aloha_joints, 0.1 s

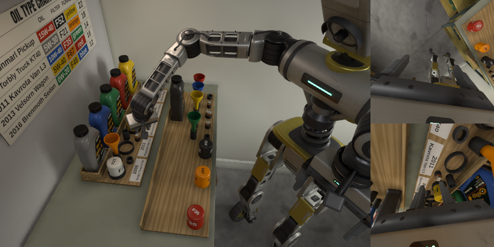R joints 85 50 -109 77 -107 81 -53, 490 -416 108, -5 -38 -92, 100 -9 -2, 36. L joints 107 59 -82 124 -69 103 -112, 333 216 354, 0 0 -100, 0 -100 0, 110. Torso joints 482. Base. Camera 690 278 812, -36 -62 -69, -86 50 0
[1.872, 1.031, -1.432, 2.164, -1.212, 1.806, -1.955, 1.00, 1.488, 0.875, -1.905, 1.342, -1.863, 1.412, -0.925, 0.32, 0.482, 0.000, 0.000, 0.000]

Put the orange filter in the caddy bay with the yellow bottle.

[1.872, 1.031, -1.432, 2.165, -1.212, 1.806, -1.954, 1.00, 1.492, 0.921, -1.850, 1.502, -1.779, 1.423, -0.892, 0.32, 0.482, 0.000, 0.000, 0.000]
